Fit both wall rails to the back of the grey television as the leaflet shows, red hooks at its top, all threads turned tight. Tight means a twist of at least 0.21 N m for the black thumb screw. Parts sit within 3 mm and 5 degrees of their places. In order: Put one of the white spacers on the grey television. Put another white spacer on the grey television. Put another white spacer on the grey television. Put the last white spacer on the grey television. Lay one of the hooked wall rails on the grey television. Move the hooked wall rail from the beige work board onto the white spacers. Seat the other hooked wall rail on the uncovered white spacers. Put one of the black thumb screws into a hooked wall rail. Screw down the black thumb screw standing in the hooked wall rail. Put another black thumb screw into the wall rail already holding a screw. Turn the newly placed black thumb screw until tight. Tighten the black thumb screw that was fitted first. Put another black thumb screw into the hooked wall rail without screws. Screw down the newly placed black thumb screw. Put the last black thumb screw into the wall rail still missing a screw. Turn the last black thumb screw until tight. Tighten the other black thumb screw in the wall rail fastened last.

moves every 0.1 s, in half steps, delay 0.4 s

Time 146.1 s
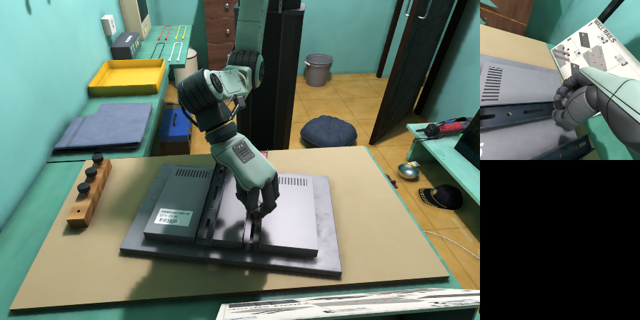C540 R508625362500600500569500427017t519538648i531575649m508573648r487548576e506589459

R503500500501570501500t504518495i498492498m500493498r500501497
R503500500500568500500t504515496i498493498m500494498r500501497
R504502498499568501500t504513496i498494498m500495498r500501498
R503502497500570503500t504512497i499495499m500496499r499501498
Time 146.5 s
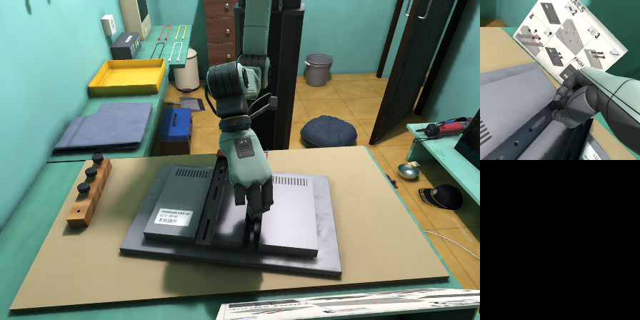C540 R509625362501600500520500402017t518538648i531575649m508573649r487548572e512595469

R503500497500572500500t503511497m500497499r499502499
R503500497500572500500t503511497
R503502497501574501500t503511497
R503502497501578501500t504510497i499496498m500498499
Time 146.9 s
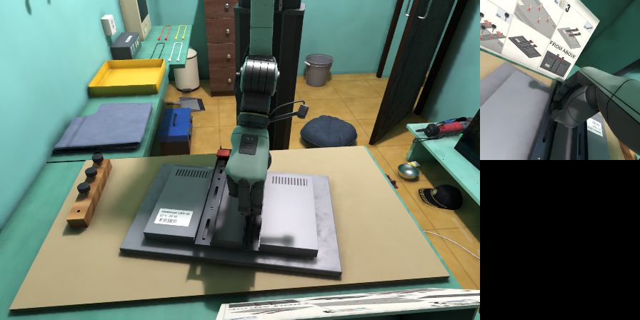C540 R509625362500600500469500405018t519537648i530575649m508573649r487550568e517597473

R503502497500580500500
R501500496500582500500
R501500496501582501500t504514496i499493498m500496498
R501500496501564501500t502508498i500496499m500497499
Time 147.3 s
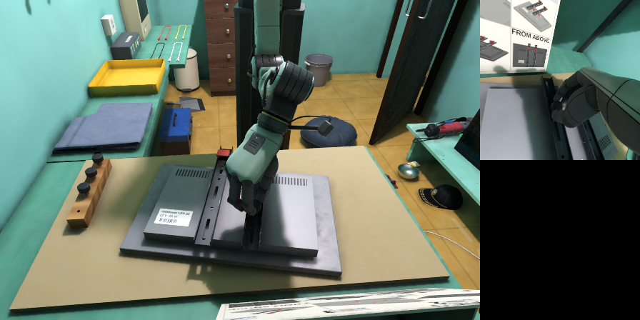C540 R509625362501600500424500435018t519537648i530575650m508573649r486551568e523595468

R500500497501524501500t500501500i500499500m500499500
R500500497501482501500t500499500i500501500m500501500
R500500497500446500500t501499500
R499500499499424499500t501499500i500501500m500501500
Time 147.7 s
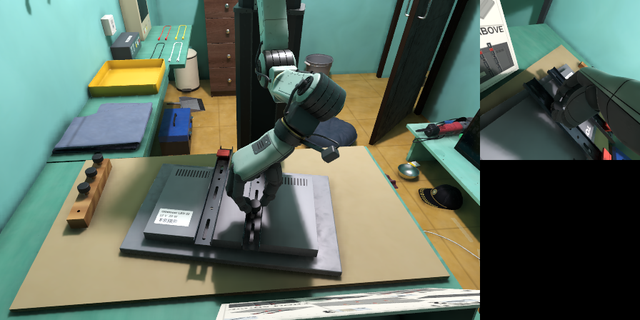C540 R509625362501600500401501489018t518537648i530575649m508573649r486552568e527587454

R499500501497420500500i500502500m500501500
R499500501499424501500t500498500i500503500m500502500
R500500500500426500500i500501500
R500500500499428499500
